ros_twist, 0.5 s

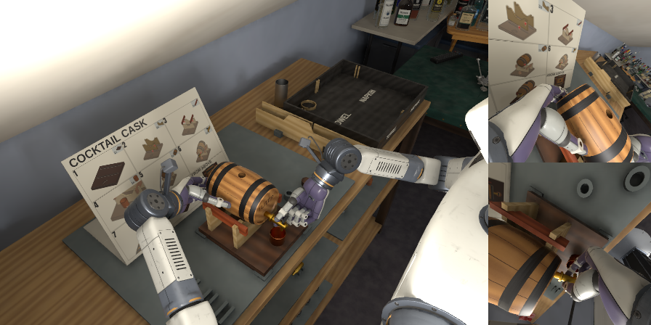R 442 -85 921, 21 96 -19, 7 -21 -97, 2, tips 14 34 124, 16 58 125, 7 45 63, -10 43 56, -22 42 51. L 594 -35 957, -54 -73 -42, -84 47 27, 96, tips 15 12 123, 21 -106 124, 4 -107 125, -13 -107 122, -28 -104 102. Camera 118 442 1653, 48 -58 -66, -77 -63 0

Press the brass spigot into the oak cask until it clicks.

right_twist: {linear: {x: 0.000, y: 0.000, z: 0.000}, angular: {x: 0.00, y: 0.00, z: 0.00}}
right_gripper: {position: 0.000}
right_thumb: {thumb_x: 0.000, thumb_y: 0.000, thumb_z: 0.000}
right_index: {index_x: 0.000, index_y: 0.000, index_z: 0.000}
right_middle: {middle_x: 0.000, middle_y: 0.000, middle_z: 0.000}
right_ring: {ring_x: 0.000, ring_y: 0.000, ring_z: 0.000}
right_little: {little_x: 0.000, little_y: 0.000, little_z: 0.000}
left_twist: {linear: {x: -0.006, y: -0.001, z: 0.000}, angular: {x: 0.00, y: 0.00, z: 0.00}}
left_gripper: {position: 0.096}
left_thumb: {thumb_x: 0.000, thumb_y: 0.000, thumb_z: 0.000}
left_index: {index_x: 0.000, index_y: 0.000, index_z: 0.000}
left_middle: {middle_x: 0.000, middle_y: 0.000, middle_z: 0.000}
left_ring: {ring_x: 0.000, ring_y: 0.000, ring_z: 0.000}
left_little: {little_x: 0.000, little_y: 0.000, little_z: 0.000}
